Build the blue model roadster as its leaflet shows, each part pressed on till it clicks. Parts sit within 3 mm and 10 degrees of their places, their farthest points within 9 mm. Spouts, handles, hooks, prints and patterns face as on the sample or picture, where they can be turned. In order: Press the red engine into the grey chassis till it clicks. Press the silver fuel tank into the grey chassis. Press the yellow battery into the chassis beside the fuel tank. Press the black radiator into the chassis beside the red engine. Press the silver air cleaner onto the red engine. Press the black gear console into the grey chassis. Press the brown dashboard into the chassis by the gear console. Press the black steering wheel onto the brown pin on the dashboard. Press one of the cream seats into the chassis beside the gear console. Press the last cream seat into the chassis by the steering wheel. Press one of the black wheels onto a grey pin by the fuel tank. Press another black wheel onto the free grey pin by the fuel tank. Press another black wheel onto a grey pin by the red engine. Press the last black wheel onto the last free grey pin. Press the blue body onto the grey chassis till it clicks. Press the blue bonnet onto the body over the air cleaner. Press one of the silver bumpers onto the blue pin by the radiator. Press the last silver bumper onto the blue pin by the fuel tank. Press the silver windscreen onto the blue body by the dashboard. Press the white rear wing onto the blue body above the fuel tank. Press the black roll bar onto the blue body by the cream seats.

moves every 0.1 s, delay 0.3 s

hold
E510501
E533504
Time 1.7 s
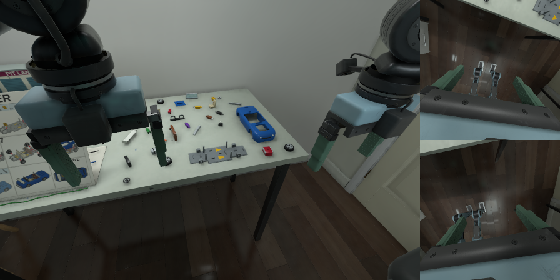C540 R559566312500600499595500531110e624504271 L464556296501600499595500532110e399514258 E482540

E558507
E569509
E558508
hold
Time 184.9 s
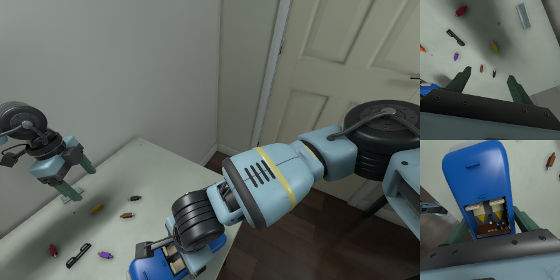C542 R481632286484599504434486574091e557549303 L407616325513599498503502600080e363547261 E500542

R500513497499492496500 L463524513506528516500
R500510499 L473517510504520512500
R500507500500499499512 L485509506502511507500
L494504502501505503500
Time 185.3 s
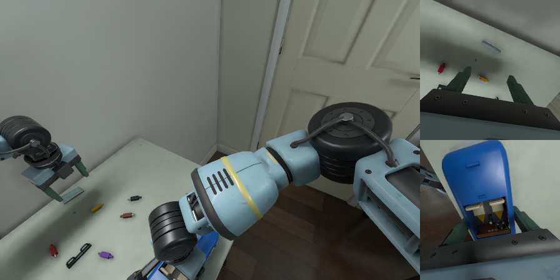C542 R481640283499600500416499554091e548551301 L389627331491599508548497587080e363550261 E500542

R500501500
L500500500
hold
hold
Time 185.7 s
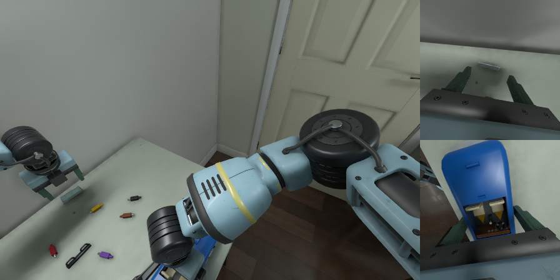C542 R480642283501600500415501552103e547553301 L383631333484598513562500578080e363550261 E500542

R500499500
R500496500
R500492500
R500486500
R501480500
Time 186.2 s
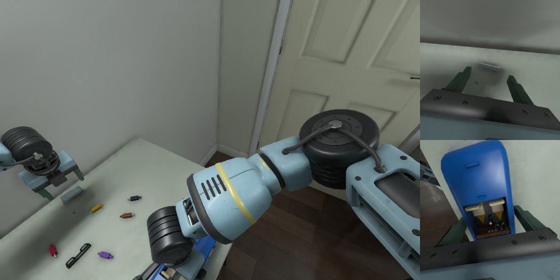C542 R480642283501600500415501552103e547553301 L383631333484598513562500579080e363550261 E500542

R501476500
R500476499
R500483500
R500492500
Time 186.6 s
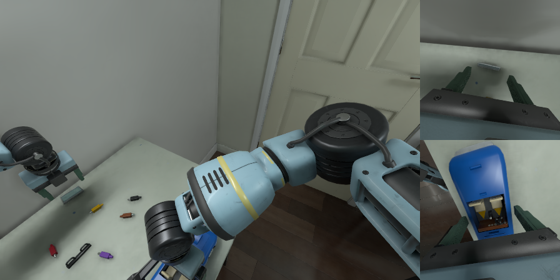C542 R481635283500600500415500552103e549548302 L383631333484598513562500579080e363550261 E500542

R500497500
hold
hold
hold
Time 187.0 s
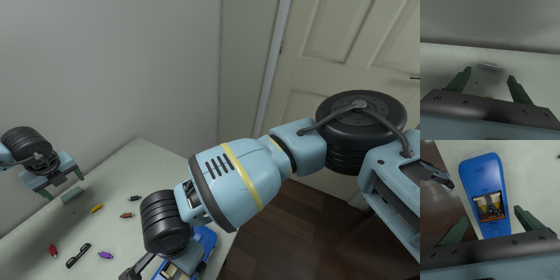C542 R481629282500600500415500552103e550545302 L383631333484598513562500579080e363550261 E500542

hold
L499505500
L498512500500501501500
L497519501
L496522502
L495523502501501500500
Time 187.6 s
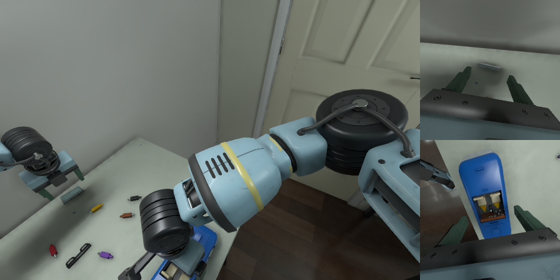C542 R481629283501600500415500552103e550545302 L383633333484598513562500579080e363551261 E500542

L496520502
L498514501
L499508501
hold
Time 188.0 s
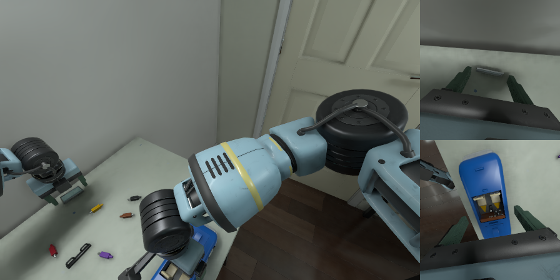C542 R481629283501600500415501552103e550545302 L381641334483598513563500578080e364554263 E500542

hold
L500500500500500500460
L500500500500500500460
L500500500500500500460
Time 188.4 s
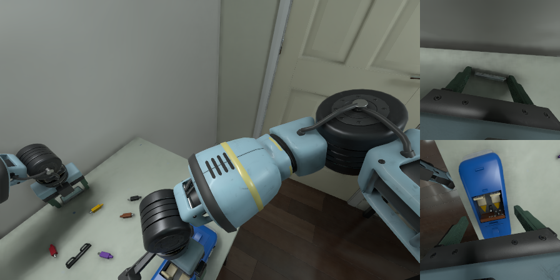C542 R481629283501600500415500552103e550545302 L380645334483598514563500577080e365556264 E500542

L500500500500500500490
L500500500500500500490
L500500500500500500490
hold
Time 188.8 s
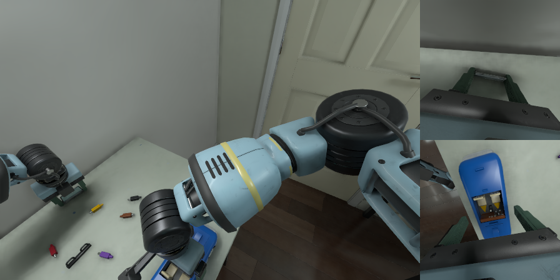C542 R481629283501600500415500552103e550545302 L380645335483598514563500577065e365556264 E500542

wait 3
R504498504500501501500e508495501 L500496499
R510495510499503502500e518494502 L502490499500499500500
R519492519497504503500e532495502 L507479497500497500500
R528490527496506505500e545496501 L512469495499494499500
R535489534495508506500e554497498 L521461491499490498500
R539490538493508506500e557501494 L529460487499486498500
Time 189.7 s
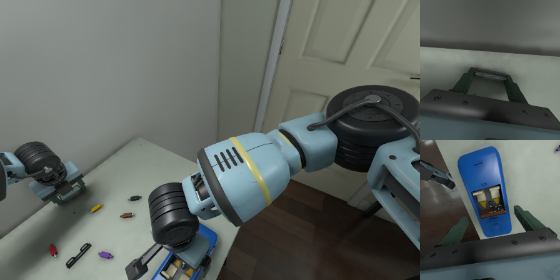C542 R484627286498600499416499555103e553543302 L381642334483598514562500578065e365555263 E500542

R542492541493509506500e555504490 L537464484500482498500
R542495541493509506500e549507487 L544474481499479498500e505489509
R542496541493509506500e542508486 L551486478499476497500e509493515
R541497540493509506500e534508487 L555495476499474497500e513498520
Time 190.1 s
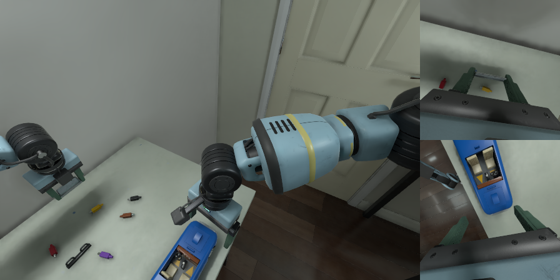C542 R500623301489599491423498564103e575542301 L391625330483598510548499588065e363550261 E500542

R538498538493508505500e526509489 L557500475499473498500e517502524
R533497533494507505500e518508491 L558500475499473498500e521502527
R523498523496505503500 L558500475499472498500e526503529
R512499512 L558501475499472499500e529504530
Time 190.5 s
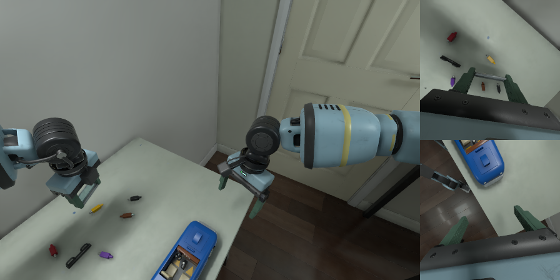C542 R520621321477596481434499575103e597547294 L418620318484599502507499600065e369547270 E500542

R504500504500501500500 L558502475499472499500e533506530
L558503475499472500500e537507530
R500500500500500500500 L558505475499472500500e541509529
L558508475498472501500
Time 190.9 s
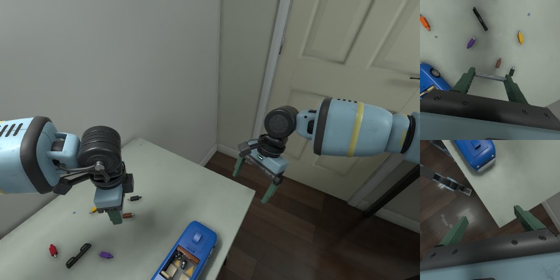C542 R527621328474594479438500578103e600549293 L440620309485599496471500596065e378548280 E500542

L556509476498473501500
L552510477499475501500
L542511481499479501500
L532510486499484501500
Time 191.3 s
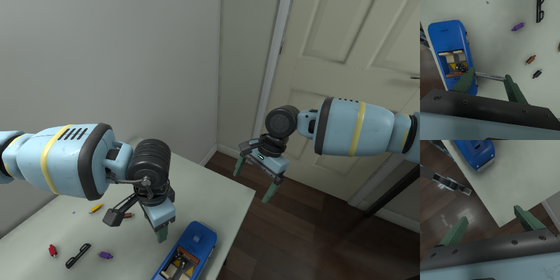C542 R527620328473594479438500579103e600548293 L469623296487598486431501572065e401554295 E500542

L519509492500491501500
L509508496500496500500
L503506499
hold
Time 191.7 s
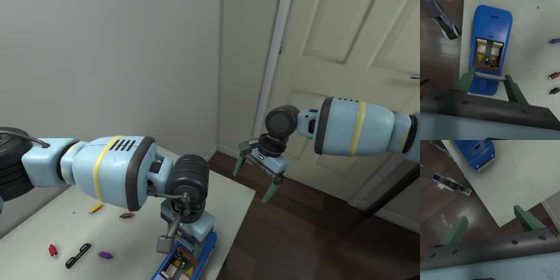C542 R527621328473594479438500579103e600548293 L483627290489598483415499553065e414559299 E500542

hold
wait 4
L500503500499499501500
L500506500498499501500
L500508499
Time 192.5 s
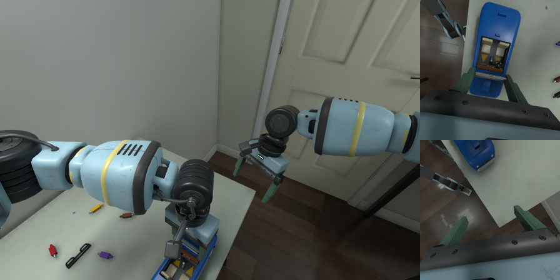C542 R527621328473594479438500579103e600548293 L484629290489598482415500552065e415560299 E500542

L500508500499500501500
L500509500
L500510500
L501509500
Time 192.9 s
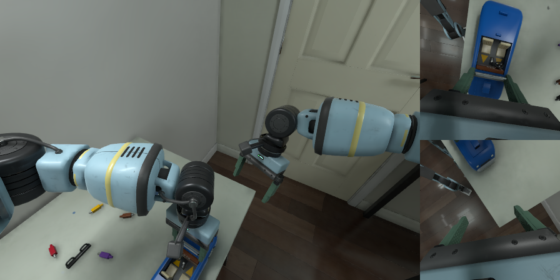C542 R527621328473594479438500579103e600548293 L484632290488597480414500551065e416562299 E500542

L500509500
L500510500
hold
hold
